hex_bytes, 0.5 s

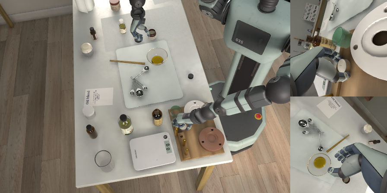R -72 985 929, 55 83 -9, -83 56 2, 32, tips 13 17 104, 18 61 106, 3 61 105, -10 62 102. L 92 1173 530, -8 98 -19, 93 1 -37, 40, tips 13 -13 105, 20 -66 105, 5 -65 105, -8 -34 55. Base. Camera 1196, -6 86 51, 100 7 0

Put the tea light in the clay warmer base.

80080080080080080099A800800800800800800800800800800800800800800800800800800CC98027B97F67FF81E8017FF84A7F68007F77D9800800800
